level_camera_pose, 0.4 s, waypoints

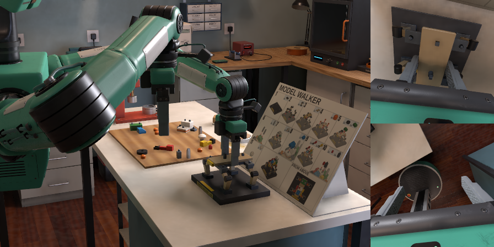R -51 315 1084, 0 100 0, 7 0 -100, 110. L 126 532 1443, -1 100 0, 38 0 -92, 51. Base. Camera 1425, 0 28 96, 100 1 0
R487579521500600500507500400110 L531633611499600500538500408051 B500500500

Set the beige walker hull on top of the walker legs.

L531634611499600500538500408061
